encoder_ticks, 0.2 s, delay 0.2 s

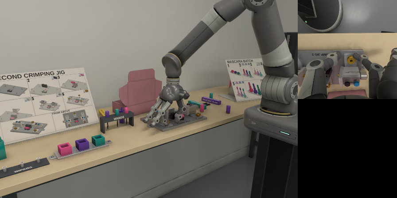R joints 4 23 -49 121 11 53 -79, 361 -323 895, 0 0 -100, 100 -7 0, 34, tips 0 -30 176, 30 125 157, 0 28 178, -30 124 157. Torso joints 689. Base. Camera 1048 453 1283, -56 -78 -27, -81 58 0
2097,2314,1489,3427,2170,2653,1149,34,0,-30,176,30,125,157,0,28,178,-30,124,157,689,0,0,2048

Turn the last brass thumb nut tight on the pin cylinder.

2148,2373,1523,3336,2180,2705,1127,33,0,-30,176,30,124,156,0,27,178,-30,124,158,689,0,0,2048
